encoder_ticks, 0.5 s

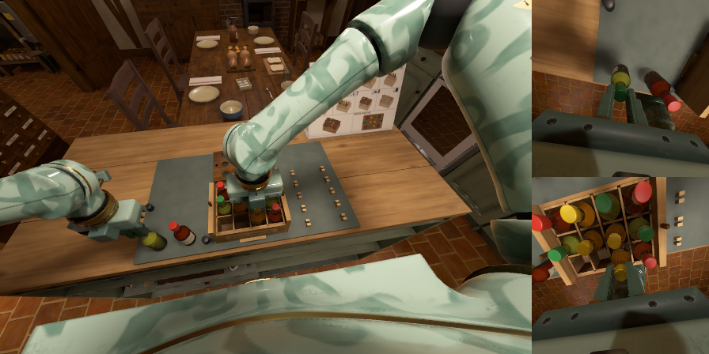R joints 115 8 -122 119 115 -64 120, 312 -21 158, -1 0 -100, 0 -100 0, 20. L joints 88 71 -104 137 102 -94 95, 301 282 131, 0 0 -100, 0 -100 0, 20. Torso joints 427. Base. Camera 110 -12 573, 57 -9 -82, -16 -99 0
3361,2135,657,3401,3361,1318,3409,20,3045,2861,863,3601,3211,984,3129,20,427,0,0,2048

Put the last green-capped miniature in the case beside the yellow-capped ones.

3336,2130,640,3397,3318,1336,3421,0,3042,2861,862,3600,3208,986,3128,0,426,0,0,2048
